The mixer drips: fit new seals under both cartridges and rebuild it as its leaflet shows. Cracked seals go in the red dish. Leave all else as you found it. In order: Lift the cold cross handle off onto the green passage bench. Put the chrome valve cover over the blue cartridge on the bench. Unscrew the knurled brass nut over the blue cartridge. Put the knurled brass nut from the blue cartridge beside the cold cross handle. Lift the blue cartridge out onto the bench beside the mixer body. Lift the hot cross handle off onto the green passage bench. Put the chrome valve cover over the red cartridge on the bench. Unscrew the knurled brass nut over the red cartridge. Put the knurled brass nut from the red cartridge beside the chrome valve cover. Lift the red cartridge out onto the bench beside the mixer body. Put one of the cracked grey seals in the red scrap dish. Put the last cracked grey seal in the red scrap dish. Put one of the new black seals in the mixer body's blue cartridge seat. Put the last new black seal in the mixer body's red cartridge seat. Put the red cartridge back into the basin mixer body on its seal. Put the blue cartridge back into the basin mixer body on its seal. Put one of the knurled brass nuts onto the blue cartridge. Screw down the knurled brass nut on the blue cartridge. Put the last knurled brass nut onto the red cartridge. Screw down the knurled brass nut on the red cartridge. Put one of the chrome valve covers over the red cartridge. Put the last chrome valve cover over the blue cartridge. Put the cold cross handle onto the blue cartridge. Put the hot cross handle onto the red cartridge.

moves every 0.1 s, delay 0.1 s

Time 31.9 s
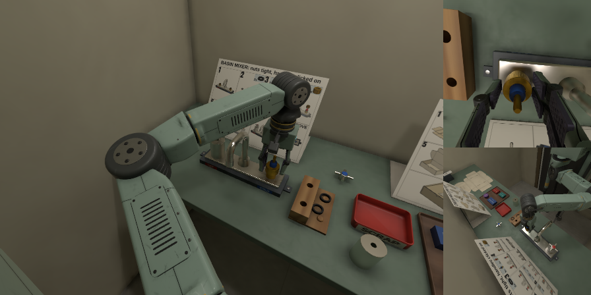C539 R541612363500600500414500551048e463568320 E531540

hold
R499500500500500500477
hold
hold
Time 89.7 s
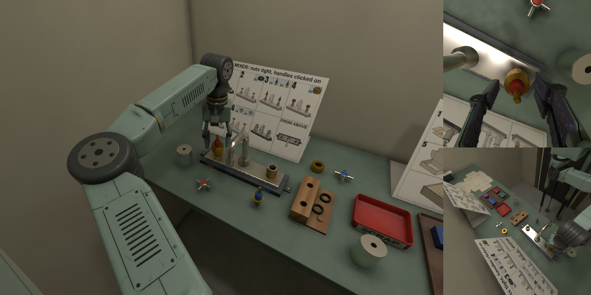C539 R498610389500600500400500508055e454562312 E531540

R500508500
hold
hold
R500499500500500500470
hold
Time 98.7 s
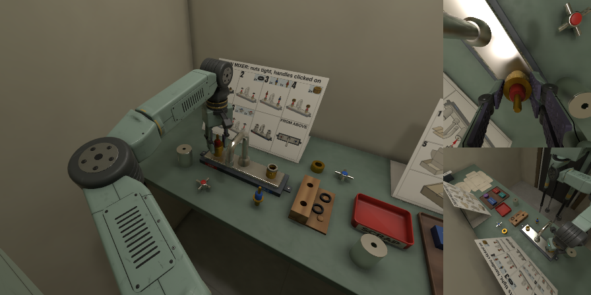C539 R498611389500600500413500451039e453565312 E531540

R499500500500443500500
R499500500500444500500e500498500
R499500500500444500500
R499500500500444500500
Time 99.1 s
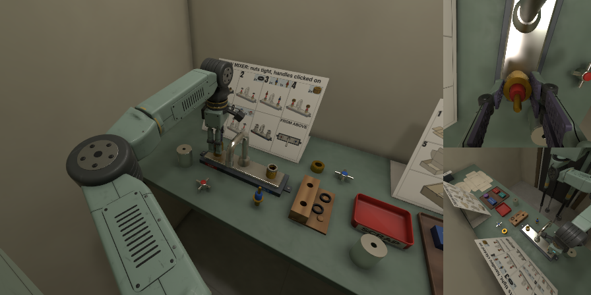C539 R498612389500600500476500403039e453564312 E531540

R499500499500444500500
R499500499500444500500
R499500499500444500500
R500500499500444500500
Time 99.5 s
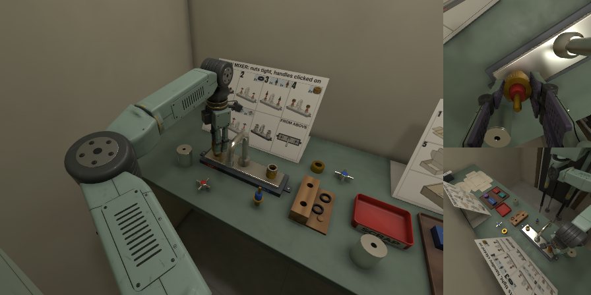C539 R498612390500600500554500416039e453562311 E531540

R500500499500444500500
R500500499500445500500
R500500499500444500500
R500500499500444500500
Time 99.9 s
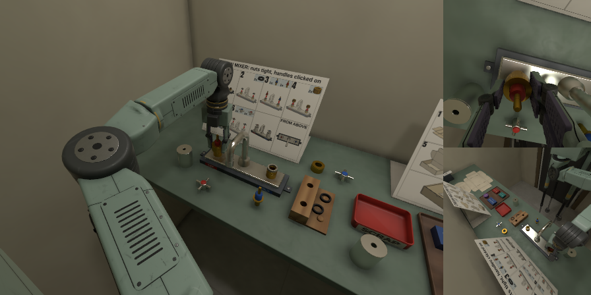C539 R498611390500600500598500480039e454559311 E531540

R500500499500445500500
R501500499500443500500
R501500499500444500500
R501500499500444500500
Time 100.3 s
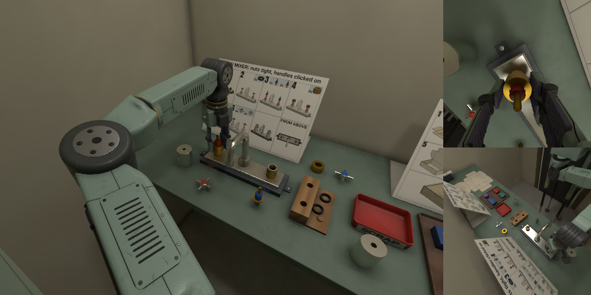C539 R498611390500600500582500557039e454556310 E531540

R501499499500445500500
R501499499500445500500e501494498
R501499500500445500500
R501499500500444500500
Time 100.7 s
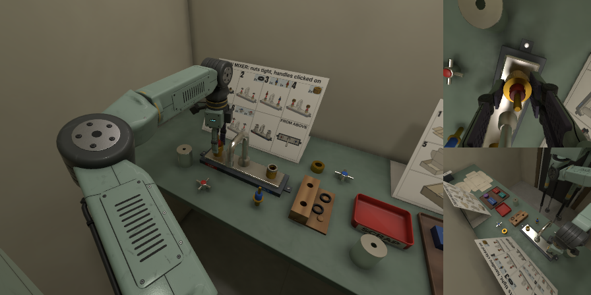C539 R498611389500600500516500599039e455552310 E531540

R501499500500447500500
R501499500500467500500
R501500500500487500500
hold
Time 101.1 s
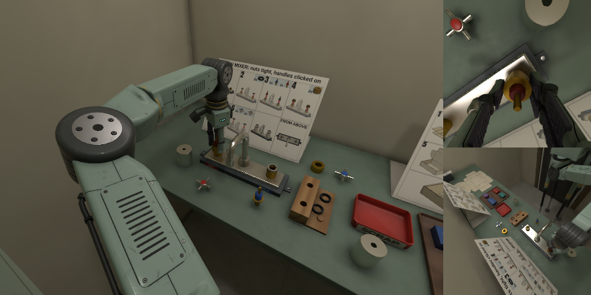C539 R498611389500600500458500591039e456549309 E531540

hold
R501500500500501500514
R501500500500501500509
hold
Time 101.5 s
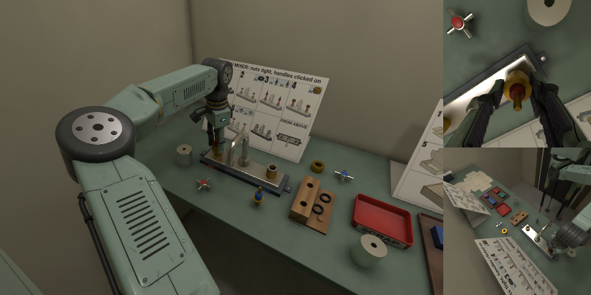C539 R498611389500600500457500590042e456549309 E531540

R499500500
R499500500500504500500
R499500500500522500500
R500500500500542500500
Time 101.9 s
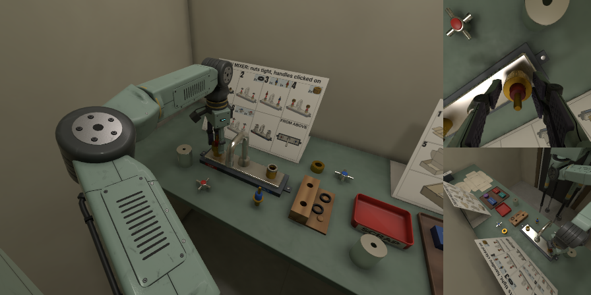C539 R498611389500600500462500593048e456549309 E531540

R500500500500553500500
R500500500500556500500
R500500500500556500500
R500500500500556500500
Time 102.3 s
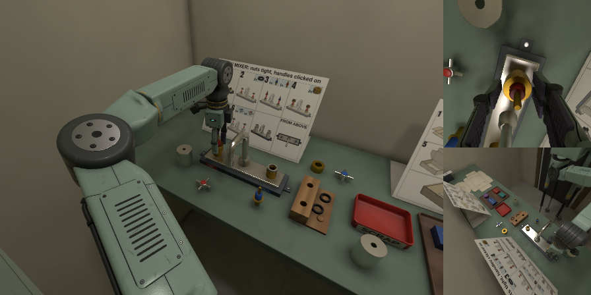C539 R498611389500600500536500593048e455552310 E531540

R500501500500556500500
R500501500500557500500
R500500500500556500500
R500500500500555500500
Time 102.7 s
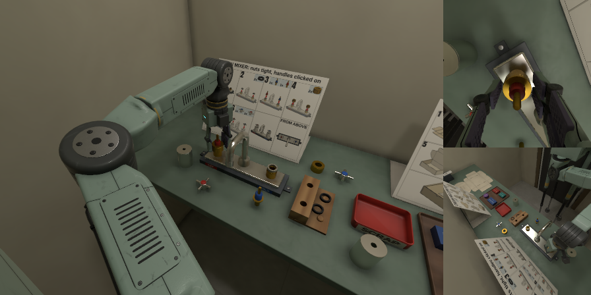C539 R498611389500600500593500538048e454556310 E531540

R500500500500555500500
R500500500500556500500
R500500500500556500500
R500500500500555500500
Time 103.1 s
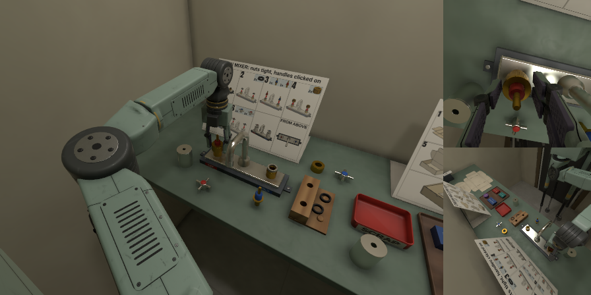C539 R498611389500600500592500460048e454559311 E531540

R500500500500555500500
R500501500500557500500
R500500501500556500500
R500500500500556500500
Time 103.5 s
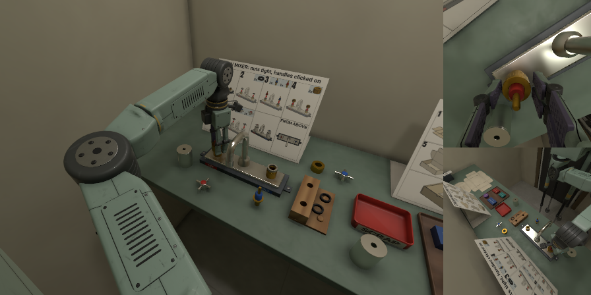C539 R498611389500600500535500406048e453561311 E531540

R500500500500556500500
R500501500500556500500
R500500500500557500500
R500500500500556500500
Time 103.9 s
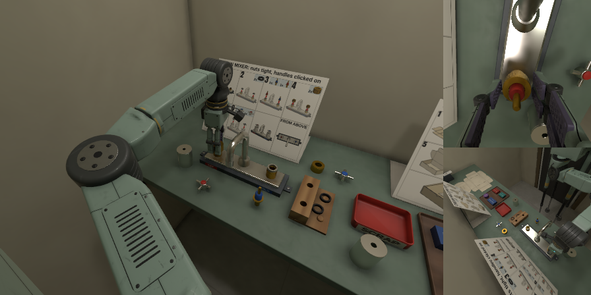C539 R498611389500600500456500410048e453564312 E531540

R500500500500555500500
R500500500500555500500
R500500500500555500500
R500500500500552501500
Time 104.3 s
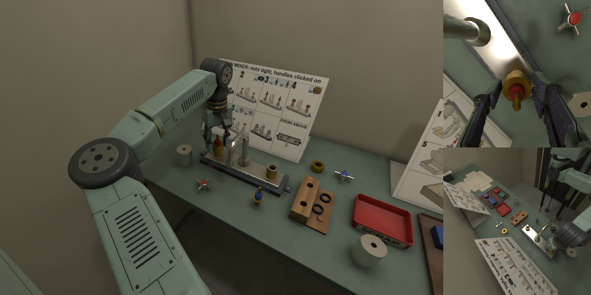C539 R498611389500600500405500468048e453565312 E531540

R500501500500535501500
hold
hold
R500500500500500500477
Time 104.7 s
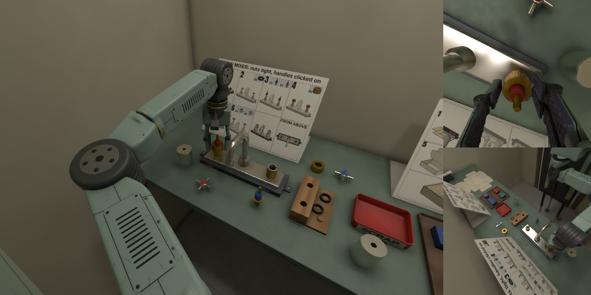C539 R498612389500600500400500509048e453566312 E531540

hold
hold
hold
hold
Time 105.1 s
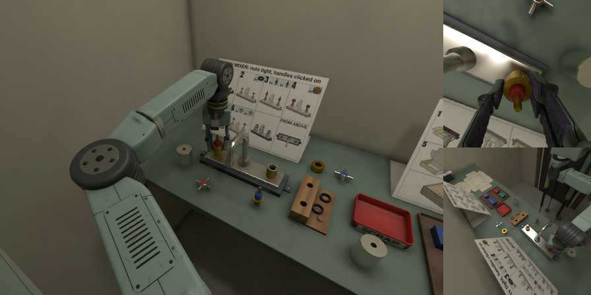C539 R498612389500600500400500509040e453566312 E531540

hold
hold
hold
R500499500500477500500
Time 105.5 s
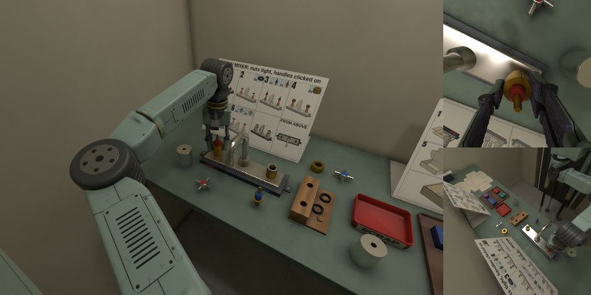C539 R498612389500600500400500509039e453566312 E531540

R500499500500455500500
R500499500500445500500
R499499500500445500500
R499499500500444500500
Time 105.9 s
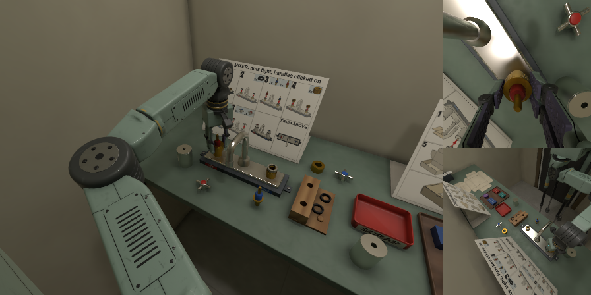C539 R498611389500600500413500450039e453565312 E531540

R499499500500443500500e500500500
R499499500500443500500
R500499499500443500500
R500499499500444500500
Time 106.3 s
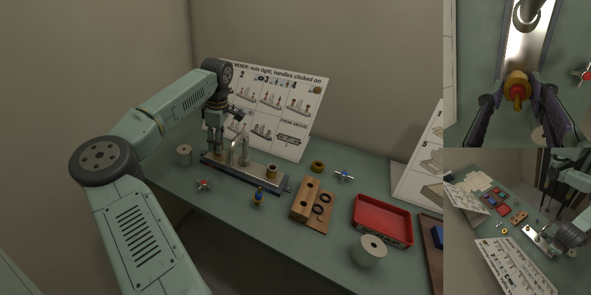C539 R498611389500600500476500403039e453564312 E531540

R499499499500444500500
R499499499500444500500
R500499499500443500500
R500499499500443500500
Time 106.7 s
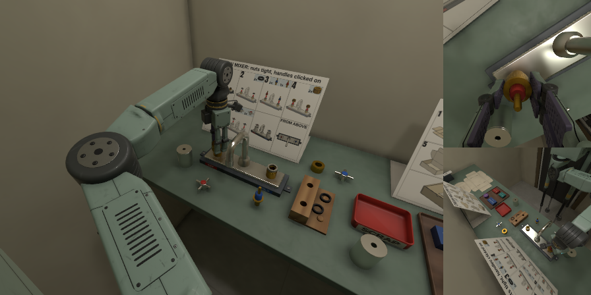C539 R498611390500600500553500415039e454562312 E531540

R500499499500444500500
R500499499500444500500
R500499499500444500500
R500499499500444500500
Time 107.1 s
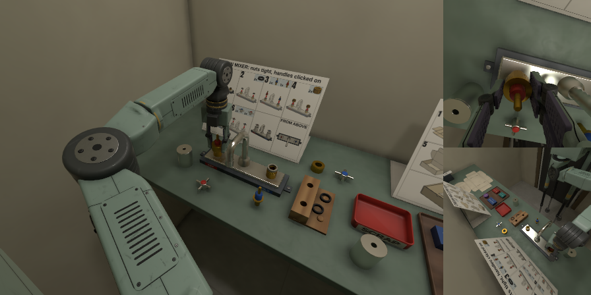C539 R498611390500600500598500479039e454559311 E531540

R500499499500443500500
R501499499500444500500
R501499499500444500500
R501499499500444500500
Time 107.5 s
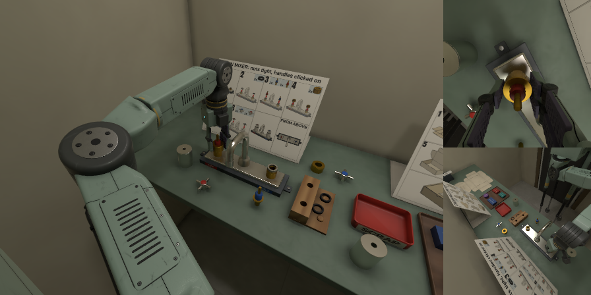C539 R498611389500600500582500557039e454556310 E531540

R501499499500444500500
R501499500500443500500
R501499500500445500500
R501499500500444500500
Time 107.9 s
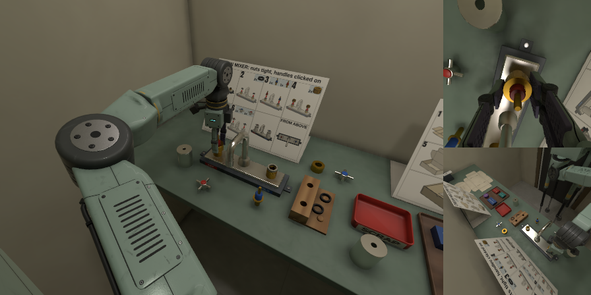C539 R498611389500600500517500599039e455552309 E531540

R501499500500447500500
R501499500500467500500
R500499500500486500500
hold
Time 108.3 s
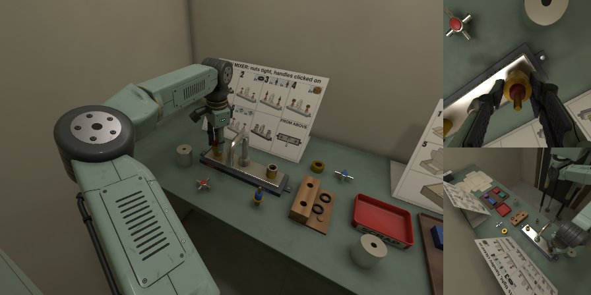C539 R498611389500600500458500591039e456548309 E531540

hold
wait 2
R500499500500500500514
R500499500500500500509
hold
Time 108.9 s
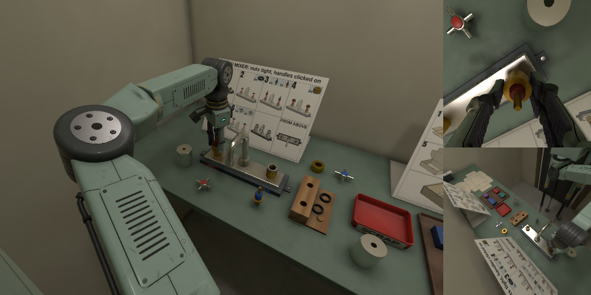C539 R498611389500600500457500590041e456548309 E531540

hold
R500500500500512500500e499506503
R500500500500534500500
R500500500500550500500
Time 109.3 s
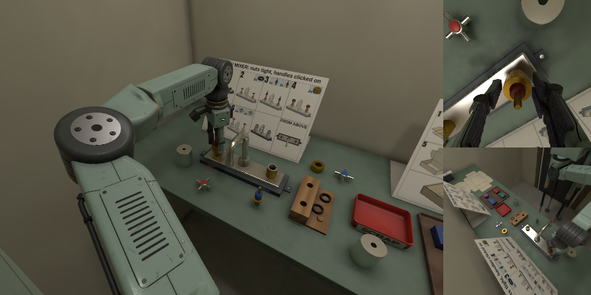C539 R498611389500600500468500595048e456549309 E531540

R500500500500556500500
R500500500500556500500
R500500500500556500500
R500501500500557501500
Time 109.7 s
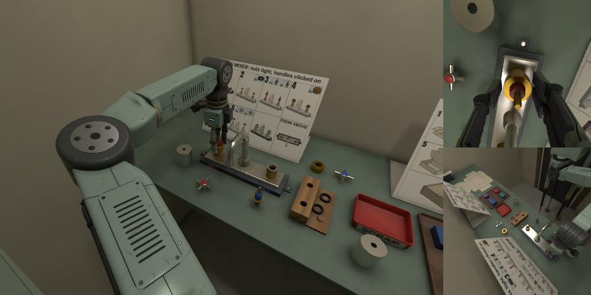C539 R498611389501600500545500590048e455553310 E531540

R500501500500557501500
R500500500500556500500
R500500500500556500500
R500500500500557500500
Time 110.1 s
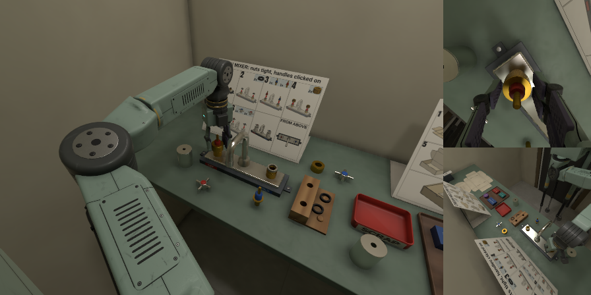C539 R498611389500600500596500529048e454556310 E531540

R500500500500555500500
R500500500500556500500
R500500500500555500500
R500500500500556500500
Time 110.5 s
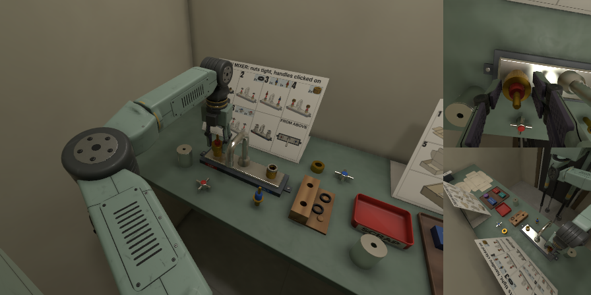C539 R498611389500600500587500451048e454559311 E531540

R500500500500556500500
R500500500500557500500
R500500500500556500500
R500500500500555500500
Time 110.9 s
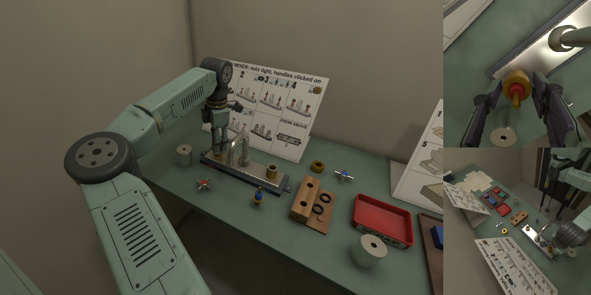C539 R498611389500600500525500403048e453562311 E531540

R500500500500555500500
R500500500500555500500
R500500500500555500500
R500500500500557500500
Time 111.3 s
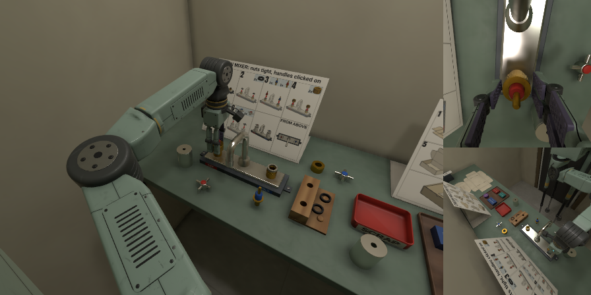C539 R498611389500600500448500415048e453564312 E531540

R501500500500556500500
R501500500500556500500
R500500500500555500500
R500500500500545500500
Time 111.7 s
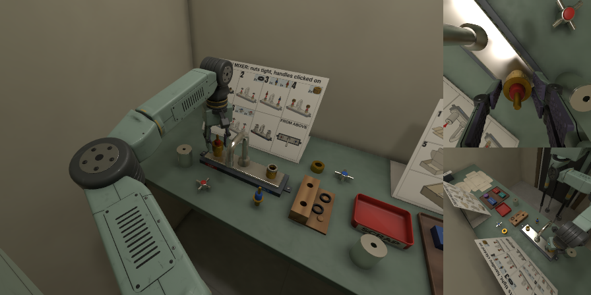C539 R498611389500600500402500479048e453565312 E531540

R500500500500522500500
hold
hold
R500500500500499500477
hold
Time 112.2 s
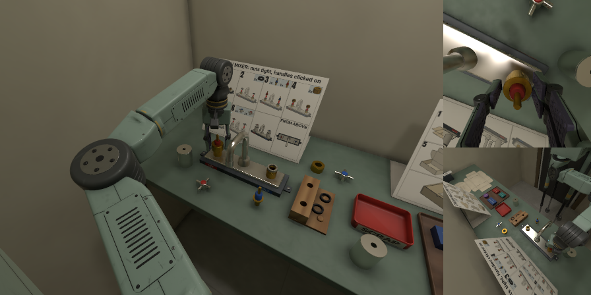C539 R498611389500600500400500509048e453566312 E531540

hold
hold
hold
hold
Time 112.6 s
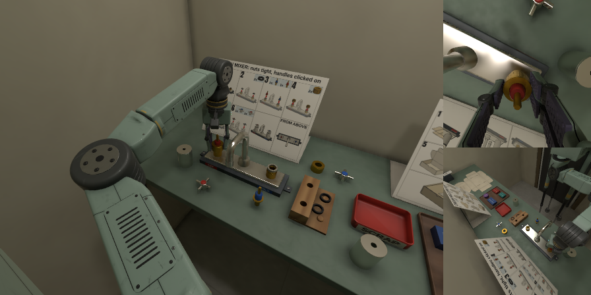C539 R498611389500600500400500508039e453566312 E531540

hold
hold
R500500500500478500500
R500500500500456500500
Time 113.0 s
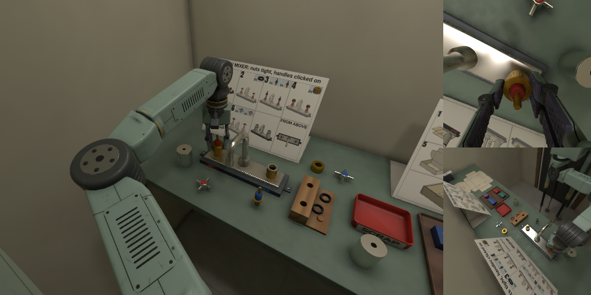C539 R498611389500600500400500508039e453566312 E531540

R500500500500446501500
R500500500500443501500
R499500500500443500500
R499500500500444500500e500499500
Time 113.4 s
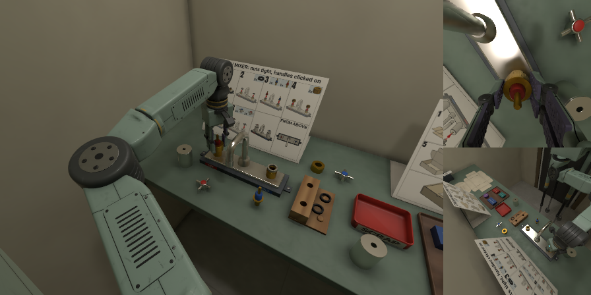C539 R498611389500600500419500442039e453565312 E531540

R499499500500444501500
R499499500500443500500
R499499499500444500500
R499499499500443500500
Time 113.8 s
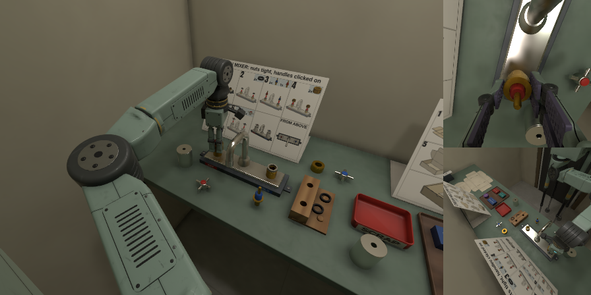C539 R498610389500600500485500401039e453563312 E531540

R500499499500444500500
R500499499500445500500
R500499499500444500500
R500499499500444500500
